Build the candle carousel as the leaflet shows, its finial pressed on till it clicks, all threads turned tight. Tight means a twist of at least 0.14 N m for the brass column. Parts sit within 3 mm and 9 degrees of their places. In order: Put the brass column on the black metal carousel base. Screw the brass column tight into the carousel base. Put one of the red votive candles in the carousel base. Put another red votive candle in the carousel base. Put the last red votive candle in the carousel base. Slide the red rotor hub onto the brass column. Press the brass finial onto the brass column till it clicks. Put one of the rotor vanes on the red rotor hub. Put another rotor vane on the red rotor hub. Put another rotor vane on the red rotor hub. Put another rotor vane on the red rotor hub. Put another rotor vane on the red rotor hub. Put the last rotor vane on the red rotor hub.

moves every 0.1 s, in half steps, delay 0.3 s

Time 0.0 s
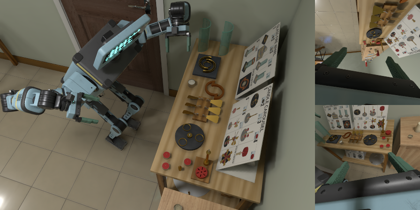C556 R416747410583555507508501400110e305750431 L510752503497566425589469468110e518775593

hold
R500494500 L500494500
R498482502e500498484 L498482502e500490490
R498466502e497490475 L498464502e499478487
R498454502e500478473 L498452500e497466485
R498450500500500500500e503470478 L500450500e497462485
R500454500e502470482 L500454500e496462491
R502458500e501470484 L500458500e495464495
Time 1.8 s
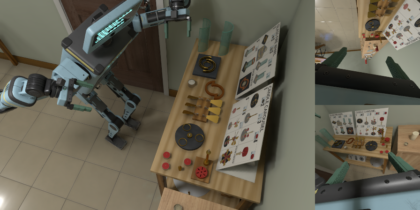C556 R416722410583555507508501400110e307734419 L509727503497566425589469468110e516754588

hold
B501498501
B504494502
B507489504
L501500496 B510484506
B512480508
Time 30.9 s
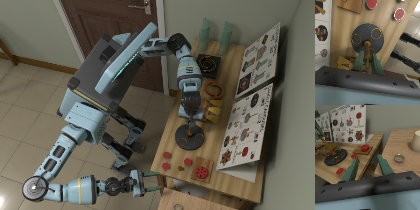C556 R482800345594528518519500402054e357763328 L521790413500600500404500526022e511729489

L500500500500612500500
L500500500500620500500
L500500500500622500500
L500500500500622500500
L500500500500622500500
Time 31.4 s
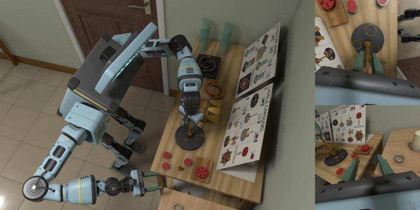C556 R482800345594528518519500402054e357763328 L521790413501600500437501578022e513732490

L500500500500622500500
L500500500500622500500
L500500500500620500500e503508497
L500500498500620500500
L500500498500622500500
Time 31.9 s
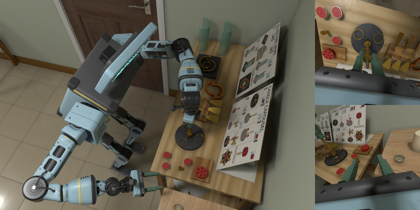C556 R482800345594528518519500402054e357763328 L521790413501600499553500585022e515739490

L500500498500622500500
L500500498500622500500
L498500498500622500500
L498500498500622500500
L498500498500622500500
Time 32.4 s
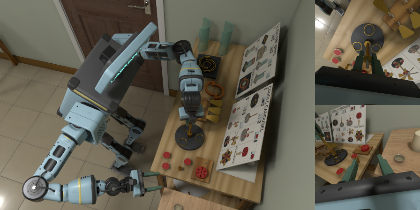C556 R482800345594528518519500402054e357763328 L521790413500600499600500501022e516741490

L498500500500622500500
L498500500500622500500
L498500498500622500500e500506500
L498500500500622500500
L498500500500620500500
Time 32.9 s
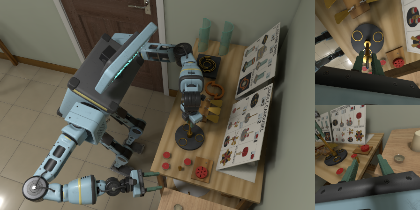C556 R482800345594528518519500402054e357763328 L521790413500600499544499410022e517745489

R500500500 L498500500500620500500
L498500500500618500500
L498500500500616500500
L498500500500616500500
L498500500500590500500
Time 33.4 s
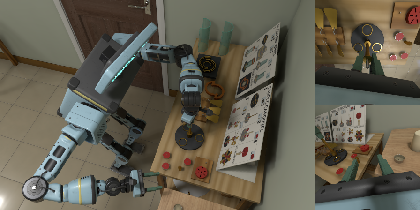C556 R482800345594528518519500402054e357763328 L521790413500600499439500421022e517747489

L498500500500544500500
L498500500500512500500
hold
hold
L498500500500452500510e498490500
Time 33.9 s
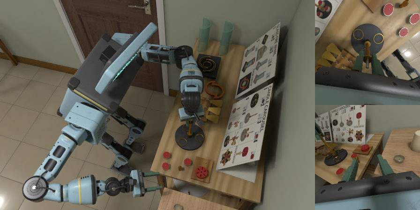C556 R482800345594528518519500402054e357763328 L521790413500600499402500482022e517749489

L498500500500404500507
L500500500500384500500
L502500500500384502500
L502500500500382500500
L502500500500380500500
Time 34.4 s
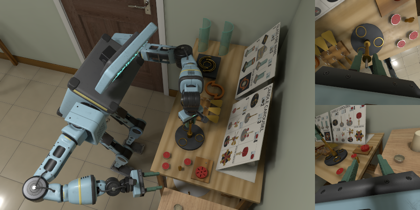C556 R482800345594528518519500402054e357763328 L521790413501600499419500441029e517748489

L500500500500380500500e498486502
L500500500500380500500
L500500500500378500500
L500500500500378500500
L500500500500378500500
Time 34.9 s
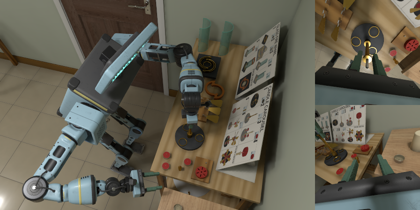C556 R482800345594528518519500402054e357763328 L521790413500600500526500403029e517745489

L500500500500380500500
L500500500500380500500
L500500500500378500500e497484505
L500500500500378500500
L500498500500380500500
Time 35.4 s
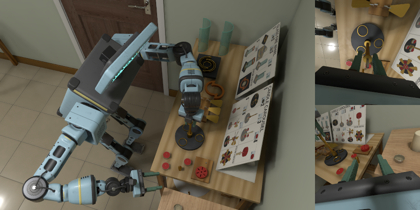C556 R482800345594528518519500402054e357763328 L521790413500600500595500470029e516743489

L500500500500380500500
L500500500500378500500
L500500500500378500500e494480501
L500500500500378500500
L500500500500378500500
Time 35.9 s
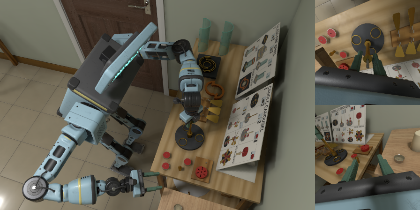C556 R482800345594528518519500402054e357763328 L521790413500600499568500573029e516740490

L500500500500378500500
L500498500500380500500
L500500500500380500497
L500500500500378500500e488474497
L500500500500382500493
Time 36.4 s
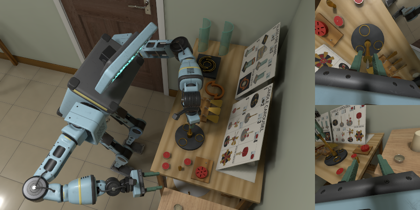C556 R482800345594528518519500402054e357763328 L521790413500600499454501589029e514734490

L500498500500418500500
L500500500500466500493
hold
L500500500500504500500
L500500500500540500504
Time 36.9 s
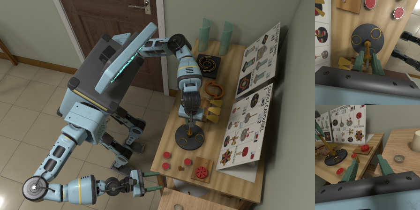C556 R482800345594528518519500402054e357763328 L521790413500600500404501528022e512730489

L500500500500588500500
L500500500500616500500
L500500500500620500500
L500500500500620500500
L500500500500622500500
